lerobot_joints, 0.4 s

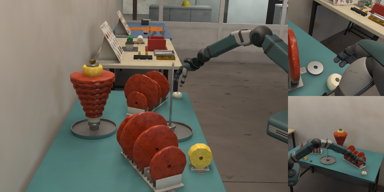R joints -8 50 70 15 32, 811 135 123, 16 35 -92, 95 -30 6, 76, tips 15 2 125, 21 93 126, 4 93 125. Torso joints 474. Base. Camera -697 1335 665, 80 -51 -31, -53 -85 2
{"j1.pos": -7.9, "j2.pos": 50.1, "j3.pos": 69.5, "j4.pos": 15.2, "j5.pos": 32.1, "grip.pos": 79, "thumb_x.pos": 15.1, "thumb_y.pos": 1.7, "thumb_z.pos": 124.6, "index_x.pos": 21.4, "index_y.pos": 92.7, "index_z.pos": 125.6, "middle_x.pos": 4.1, "middle_y.pos": 92.9, "middle_z.pos": 125.3, "t1.pos": 474.0, "forward.pos": 0.0, "left.pos": 0.0, "turn_left.pos": 0.0}

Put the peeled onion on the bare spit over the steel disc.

{"j1.pos": -4.3, "j2.pos": 63.3, "j3.pos": 54.8, "j4.pos": 16.9, "j5.pos": 41.3, "grip.pos": 82, "thumb_x.pos": 15.1, "thumb_y.pos": 0.2, "thumb_z.pos": 124.6, "index_x.pos": 21.4, "index_y.pos": 93.2, "index_z.pos": 124.8, "middle_x.pos": 4.2, "middle_y.pos": 94.1, "middle_z.pos": 125.3, "t1.pos": 474.0, "forward.pos": 0.0, "left.pos": 0.0, "turn_left.pos": 0.0}
